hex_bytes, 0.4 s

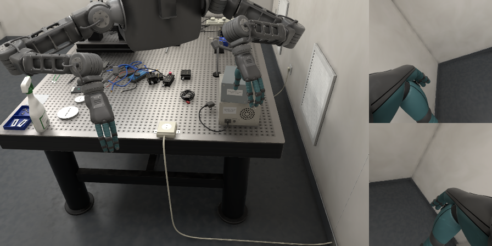R -252 594 723, 0 100 0, 37 0 -93, 96, tips 15 -12 123, 21 106 124, 4 106 125, -13 107 122. L 183 572 888, 0 100 0, -37 0 93, 96, tips 15 12 123, 21 -106 124, 4 -106 125, -13 -107 122. Base. Camera 941, -2 61 79, 100 4 0

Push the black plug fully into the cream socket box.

8008008008008008000008008008008008008008008008008008008008008008008008008000008008008008008008008008008008008008007B08326AF
